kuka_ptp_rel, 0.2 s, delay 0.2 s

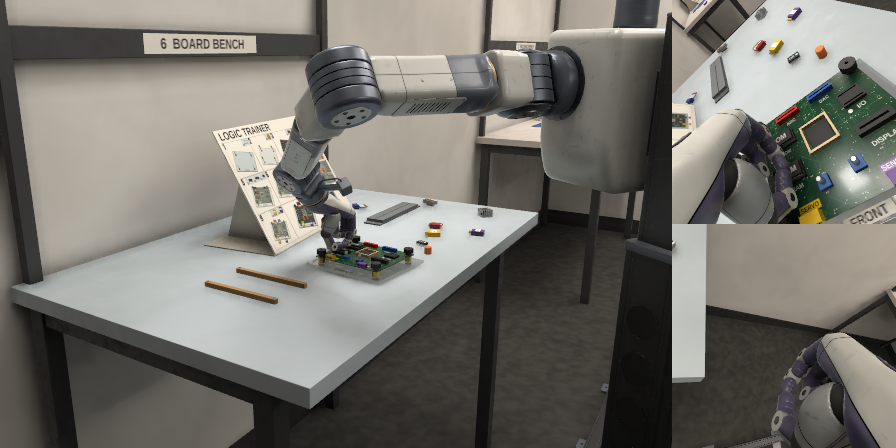R joints 39 75 -38 130 55 -75 50, 470 -312 163, 0 1 -100, 100 0 0, 0, tips 17 41 104, 19 51 106, 6 44 65, -10 42 58, -21 41 53. L joints 72 98 -104 105 132 -44 -84, 351 429 25, 1 -5 -100, -47 88 -5, 0, tips 18 -40 105, 20 -50 106, 6 -43 67, -10 -40 59, -21 -40 54. Torso joints 675. Base. Camera -799 939 433, 88 -38 -27, -40 -92 0

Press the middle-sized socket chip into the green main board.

R: PTP_REL {A1 0.20, A2 -0.51, A3 -0.14, A4 -0.22, A5 -0.20, A6 -0.39, A7 -0.10}
R: SET_thumb({thumb_x -0.5, thumb_y -2.5, thumb_z 1.5})
R: SET_index({index_x -0.5, index_y 2.5, index_z 1.5})
R: SET_middle({middle_x 0.0, middle_y 0.5, middle_z 1.5})
R: SET_ring({ring_x 0.1, ring_y 0.7, ring_z 0.9})
R: SET_little({little_x -0.4, little_y 0.2, little_z 1.5})
L: PTP_REL {A1 -0.01, A2 -0.30, A3 -0.11, A4 -0.44, A5 0.27, A6 -0.06, A7 -0.24}
L: SET_middle({middle_x 0.0, middle_y -1.0, middle_z -0.9})
L: SET_ring({ring_x 0.1, ring_y -0.8, ring_z -1.0})
